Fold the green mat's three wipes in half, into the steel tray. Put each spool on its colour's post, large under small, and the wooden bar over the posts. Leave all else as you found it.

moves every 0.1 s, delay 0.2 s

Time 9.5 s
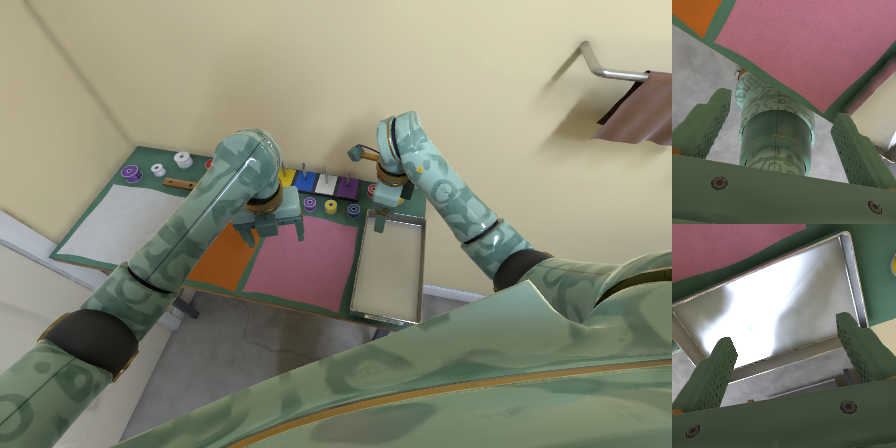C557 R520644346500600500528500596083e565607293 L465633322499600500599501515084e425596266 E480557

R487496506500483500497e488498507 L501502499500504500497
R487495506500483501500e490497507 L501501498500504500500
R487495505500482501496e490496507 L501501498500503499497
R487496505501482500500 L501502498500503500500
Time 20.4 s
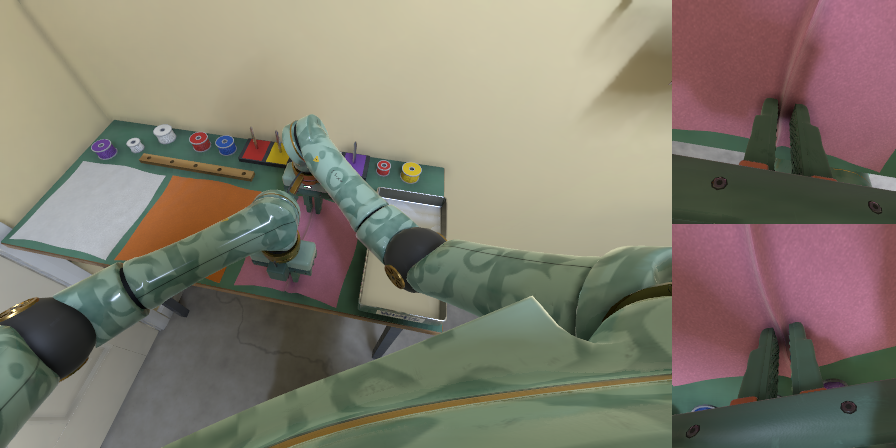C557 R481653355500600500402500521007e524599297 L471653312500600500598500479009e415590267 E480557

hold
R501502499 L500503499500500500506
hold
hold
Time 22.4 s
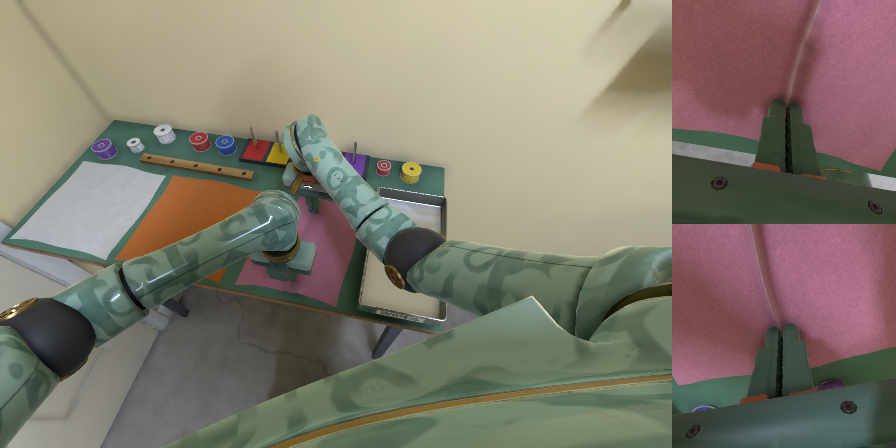C557 R481653355500600500402499521002e524599297 L471653312500600500598500479002e415590267 E480557

R500487499 L500487500
R500483500 L501484499
R500481500 L501481499
R500480500 L500480500
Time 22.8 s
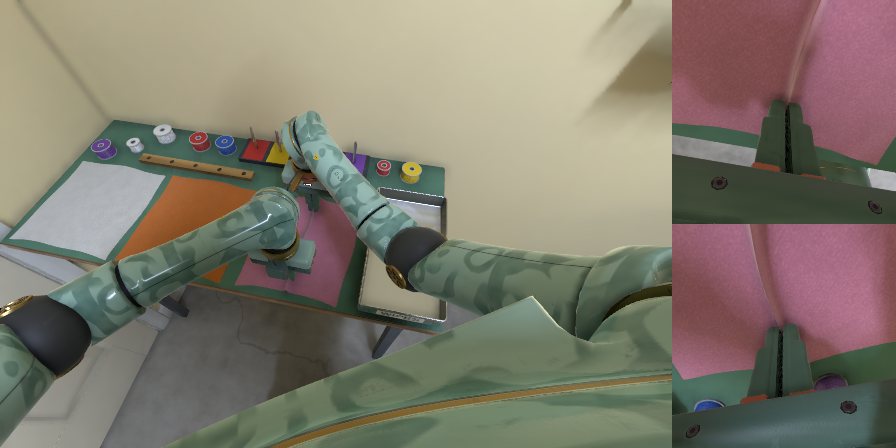C557 R481649354500600500402500521002e525599297 L471649312500600500598500479002e414588268 E480557

R500480500 L500480500
R500480500 L500481499
R500480500 L500480500
R500481500 L501480499
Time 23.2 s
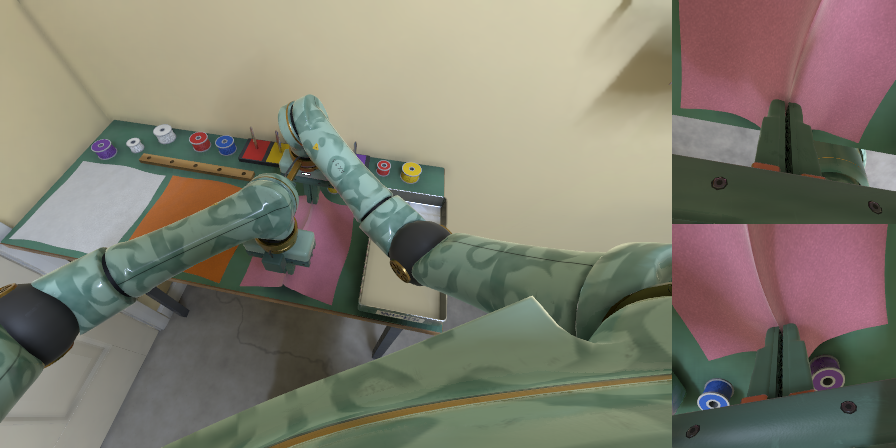C558 R481641355500600500402500521002e527598300 L471641312500600500598500479002e412584271 E480557

R499480500 L501480499
R500480500 L500480499
R500480500 L500481500
R500480500 L501480500
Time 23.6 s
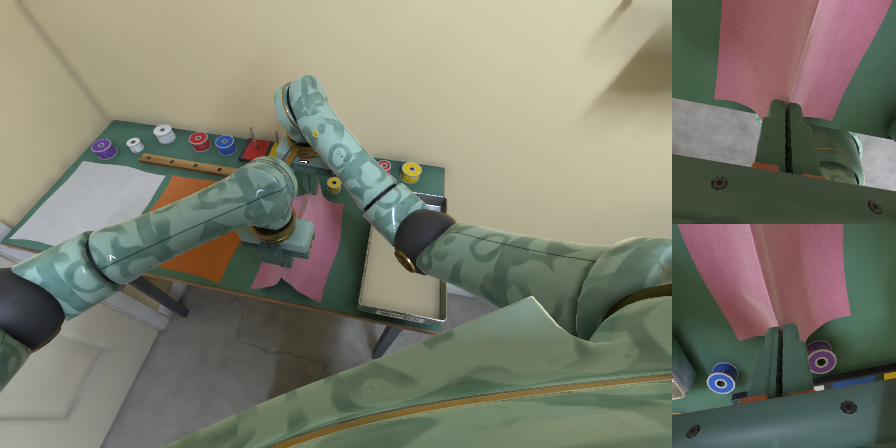C558 R481634355500600500402500521002e528596302 L471634312500600500598500479002e411580272 E480557

R500480500499500499500e508489515 L501480499
R500480500 L500480499
R500480500 L500482500
R500483500 L501484500499501499500
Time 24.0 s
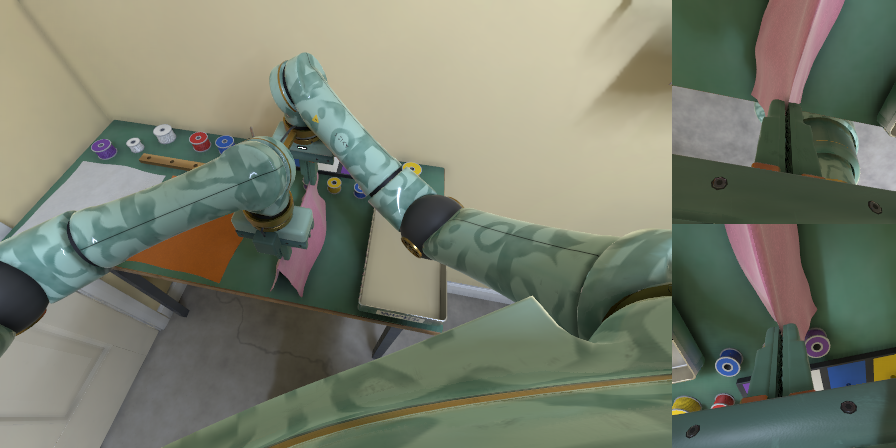C558 R481624355501600500402501521002e531591309 L471624312500600500598500479002e409573276 E480557

R500485500 L501485499
R500489499 L500489499500500500500
R500492500 L499492500e500497501
R500496500 L500496499
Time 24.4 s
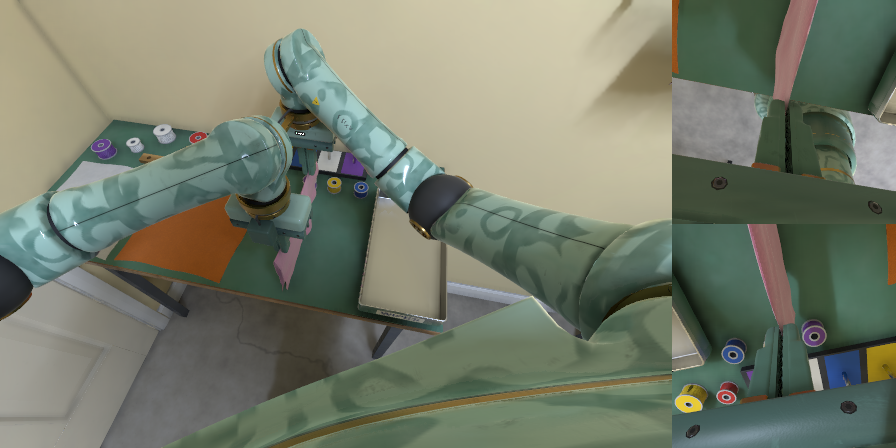C558 R481618355501600499402501521002e532588312 L471618312501600500598499478002e408570277 E480557

hold
hold
L500500500
hold
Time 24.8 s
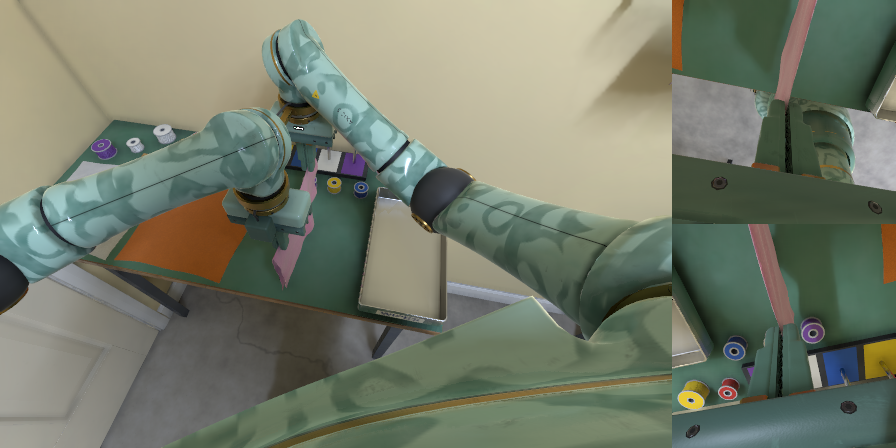C558 R481616355501600499402501521002e533587313 L471616312500600500598500479002e408569278 E480557

hold
hold
hold
hold
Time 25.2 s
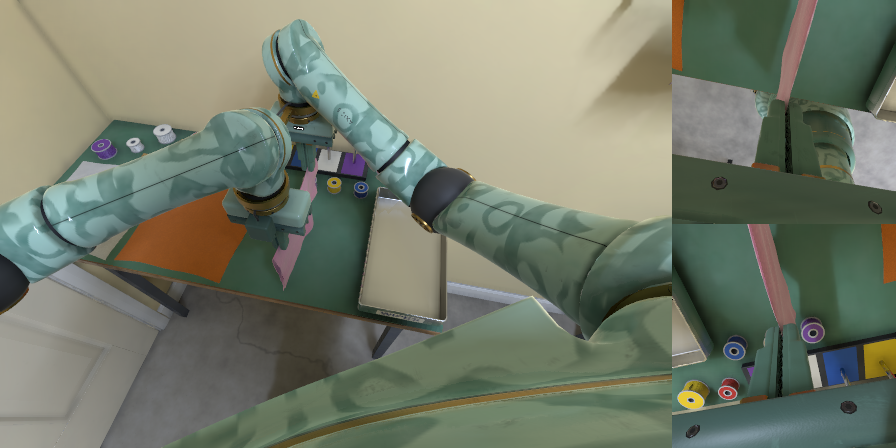C558 R481616355501600499402501521002e533587313 L471616312500600500598500479002e408569278 E480557

hold
hold
B498497500
B494490500
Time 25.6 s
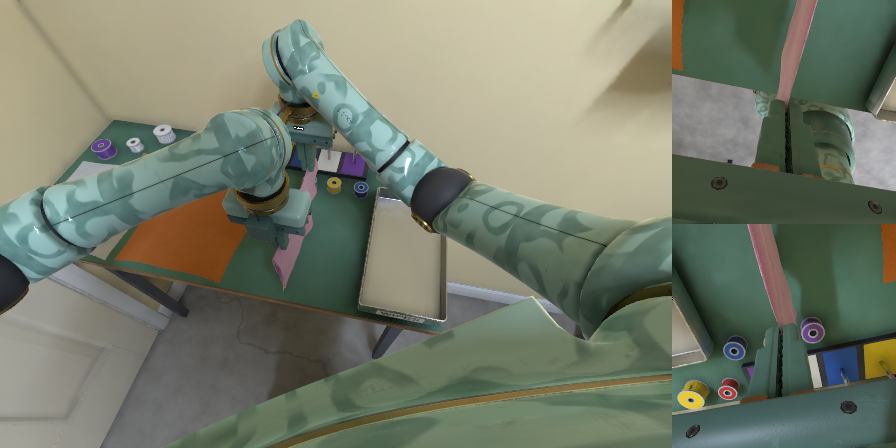C558 R481616355501600499402501521002e533587313 L471616312500600500598500479002e408569278 E480557

B490481500
B486473500
B482467500
B479462500
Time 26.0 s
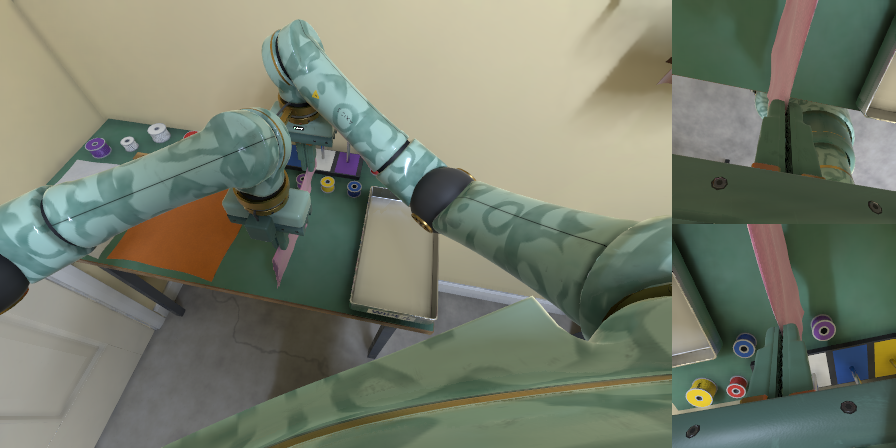C558 R481616355501600499402501521002e533587313 L471616312501600500598499479002e408569278 E480557

B477459501
B477460501
B478461500
B481466500
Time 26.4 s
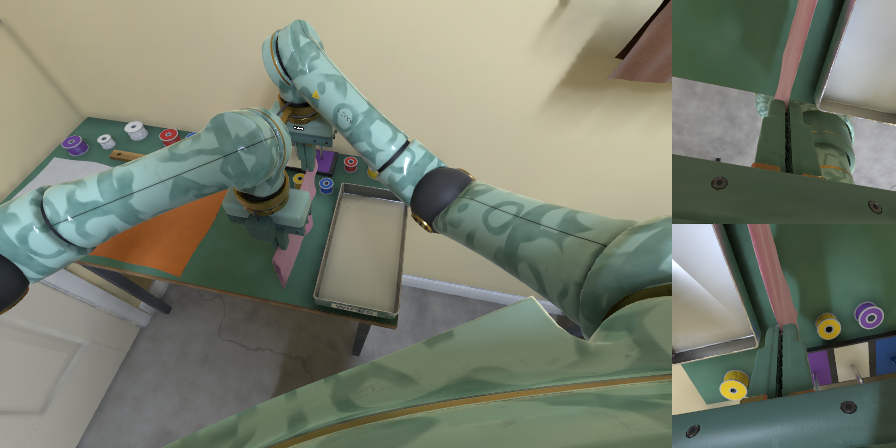C558 R480616355501600499402501521002e533587313 L471616312500600500598500479002e408569278 E480557

B485472500
B489480500
B494489500
hold
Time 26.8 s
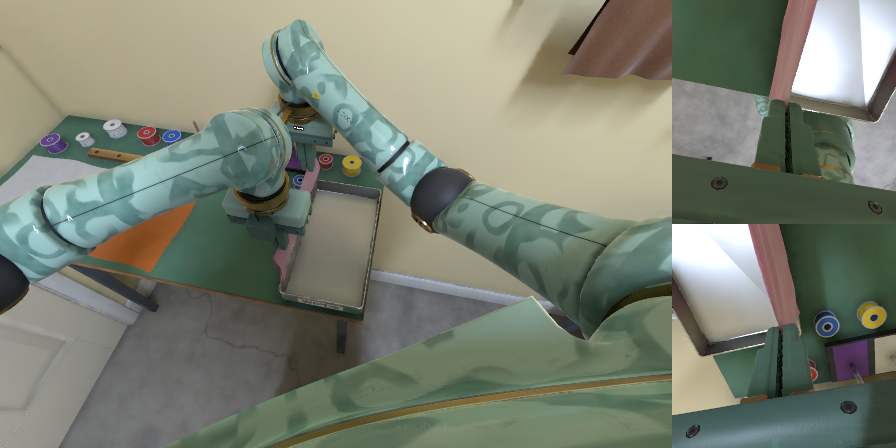C557 R480616355500600499402501521002e531587313 L471616312500600500598500479002e406569278 E480557

hold
hold
hold
hold
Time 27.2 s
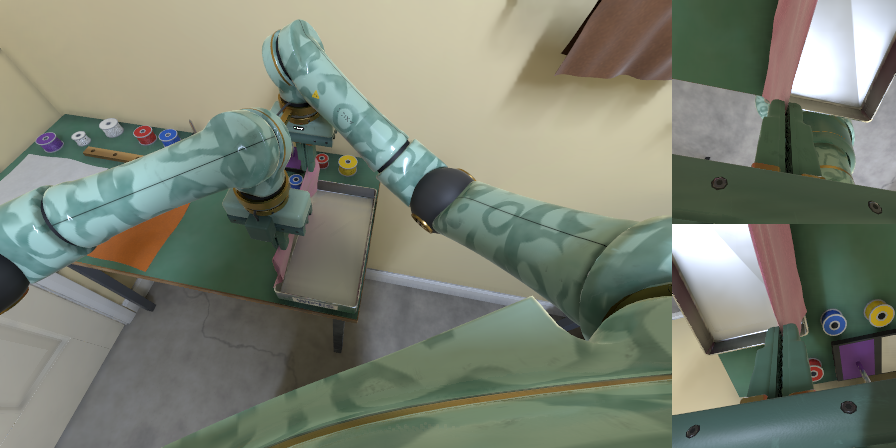C558 R481616355501600499402501521002e533587313 L471616312500600500598500479002e408569278 E480557

hold
hold
R501499499 L501499500
R503499499 L503499499
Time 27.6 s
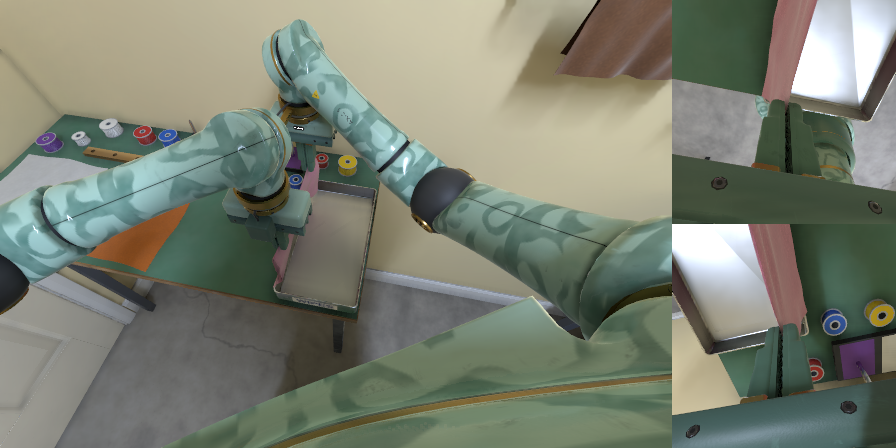C558 R481616355501600499402501521002e533587313 L471616312500600500598500479002e408569278 E480557

R505499499 L505499499
R506499499 L506498499
R507498499 L507498499
R507499499501500501500 L507499499
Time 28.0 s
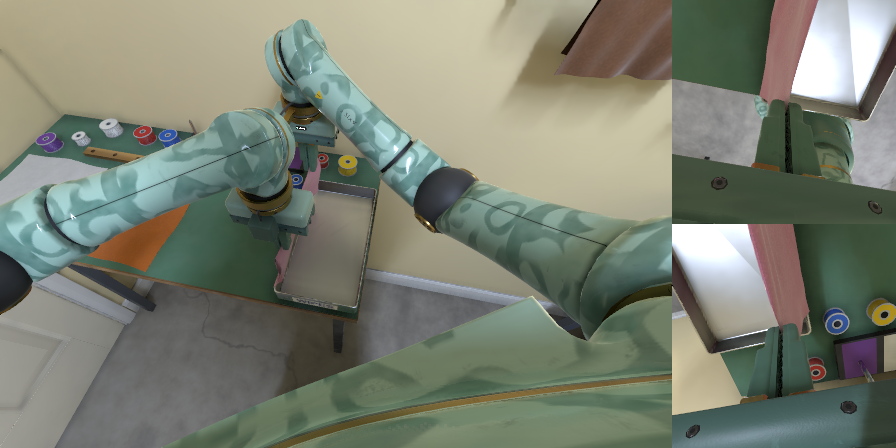C558 R482616354501600499402501521002e535588313 L473616312500600500598500479002e409568278 E480557

R506500500 L506501499
R504502500 L504502500
R502504500 L502504500
R500507500 L500506499
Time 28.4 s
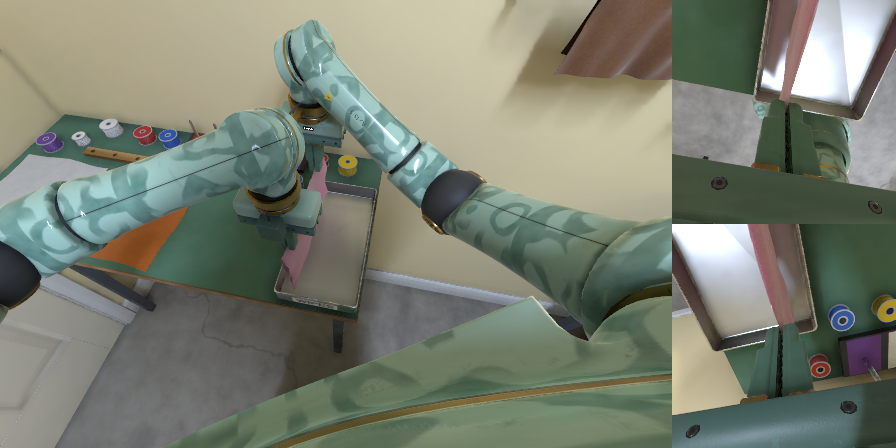C557 R485616355500600500402500521002e537589313 L475616312500600500598500479002e411569279 E480557

R499508499 L499507499
R498508500 L498508500
R498507500 L498508500
R498507500 L498507500
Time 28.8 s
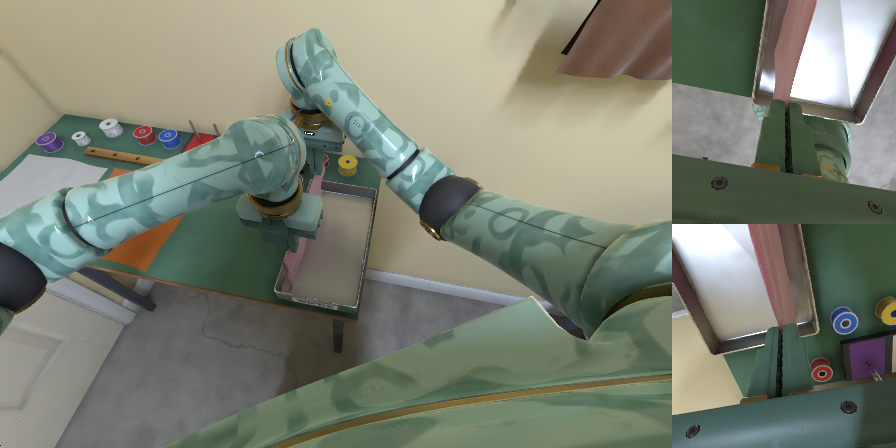C558 R484619354500600500402500521002e536590312 L475619312500600500598500479002e411570279 E480557

R498507500 L498507500
R498506500 L498506500
R498505500 L498505500
R499503500 L499503500
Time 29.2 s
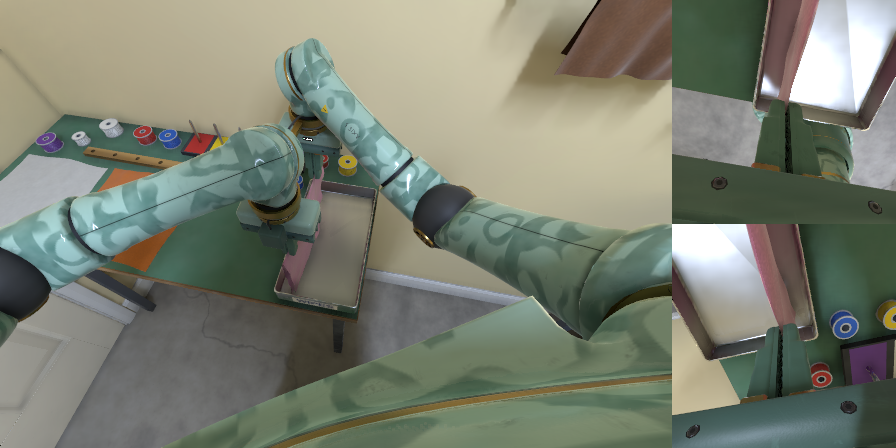C558 R483622355500600500402500521002e534592309 L474622312500600500598500479002e411572277 E480557

hold
hold
hold
hold
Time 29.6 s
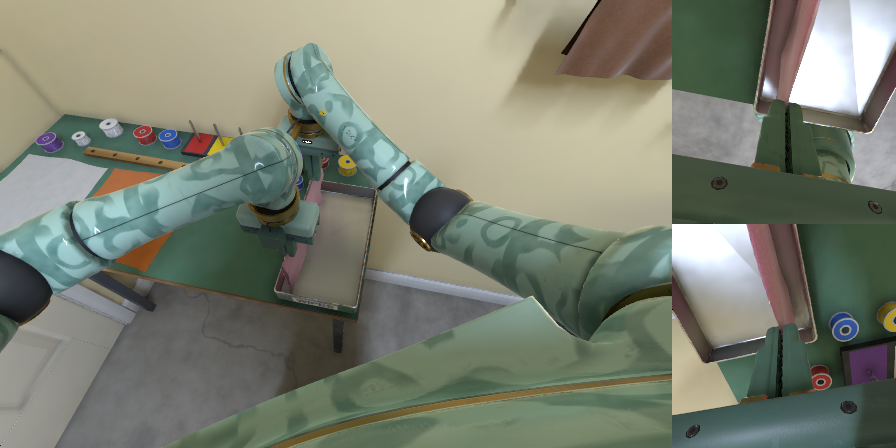C558 R483623355500600500402500521002e533593308 L474623312500600500598500479002e411573277 E480557

hold
L500499499
hold
hold
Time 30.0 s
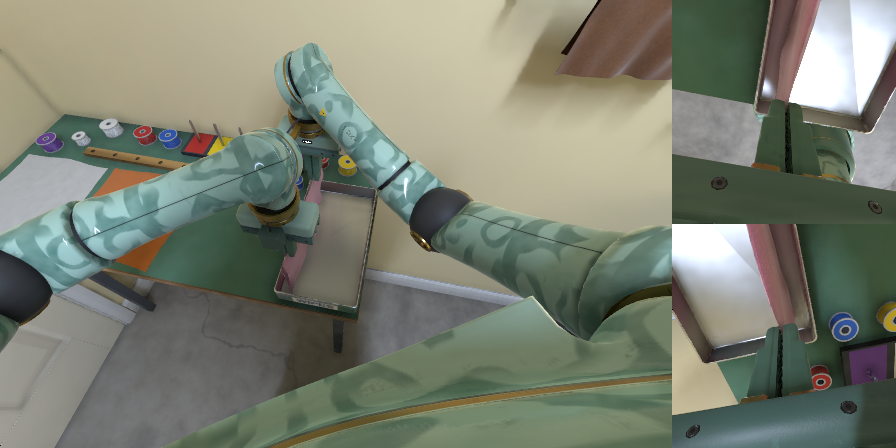C558 R483623355500600500402500521002e533593308 L474623312500600500598500479002e411573277 E480557

hold
hold
hold
hold
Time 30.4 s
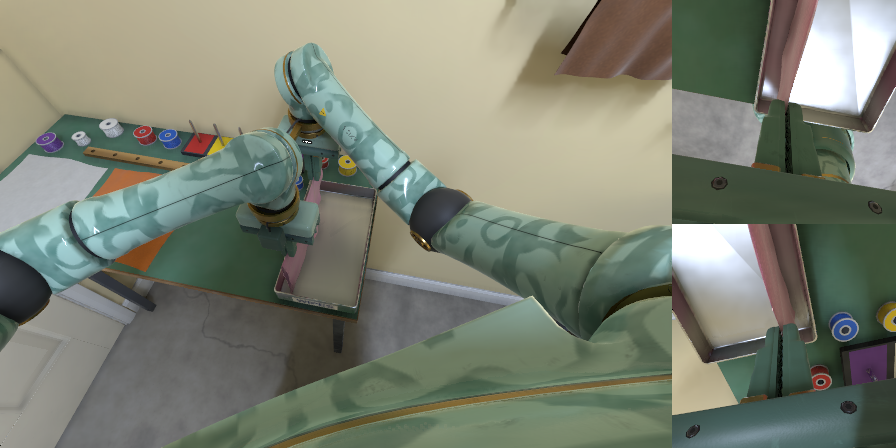C558 R483623355500600500402500521002e533593308 L474623312500600500598500479002e411573277 E480557

R500500499 L500500499
R499501499 L499502499
R499503500 L499503500
R499504500 L499504500
R500505500 L500504500
R502505499 L501505499
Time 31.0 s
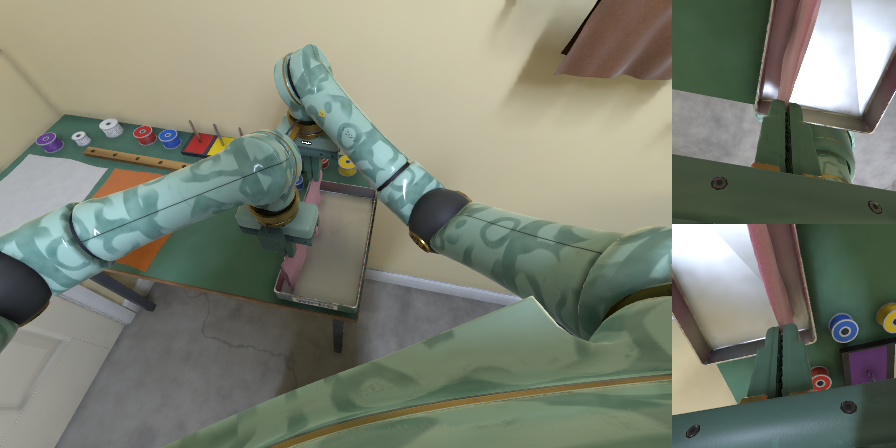C557 R483624355500600500402500521002e532593308 L473624312500600500598500479002e411574276 E480557

R503506499 L504506499
R505506499 L505506499
R507507498 L507507498
R508507498 L508507498e508508498
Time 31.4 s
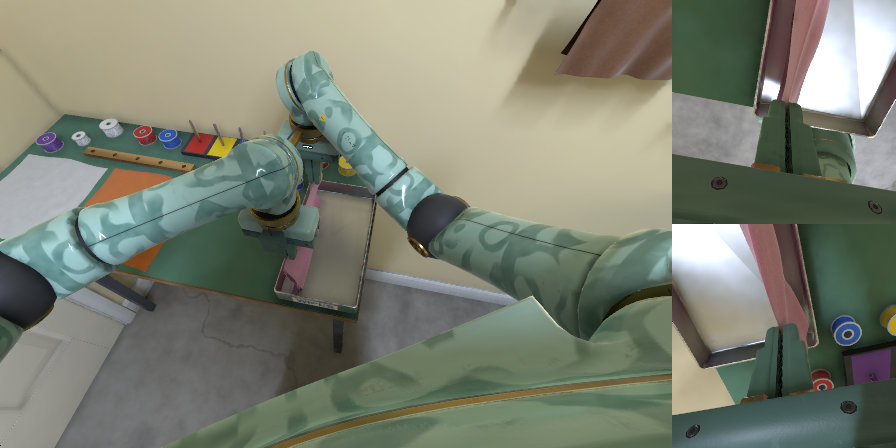C557 R483626355500600500402500521002e532594306 L474626312500600500598500479002e412575276 E480557

R508508498 L508507498
R508507498500500499500 L507507498
R508508498 L507508497
R507508498 L508508497
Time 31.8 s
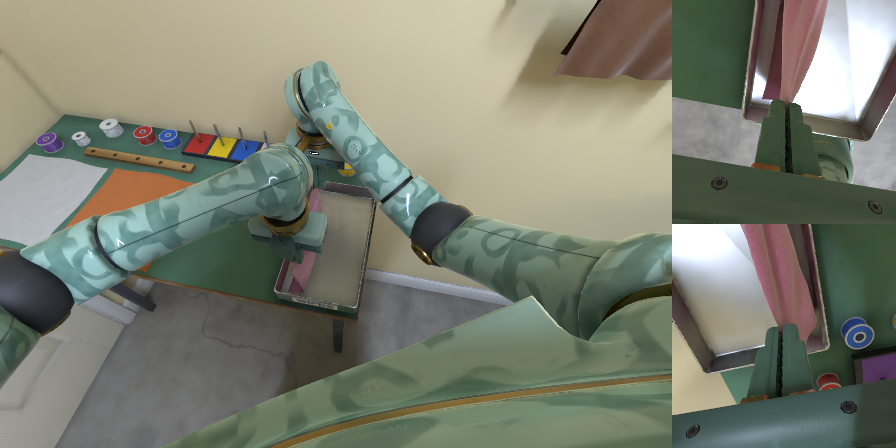C558 R486630354500600500402500521002e534597304 L477629311500600500598500479002e414578276 E480557

R507507498 L508507498
R508507498 L508507498
R508508498 L508507498
R508507498 L508508498
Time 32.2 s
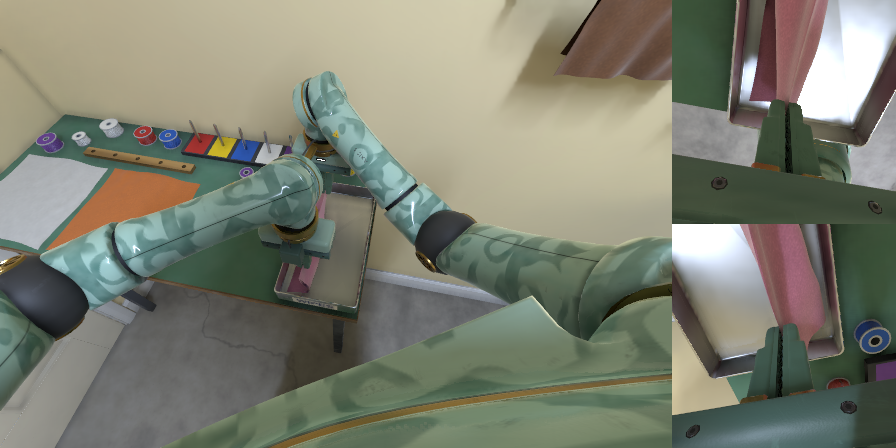C558 R490633353500600500402500521002e537599302 L480633311500600500598500479002e418581275 E480557

R508507498 L508508498
R508507498 L508507498
R508507498 L508507498
R508508497 L507507497
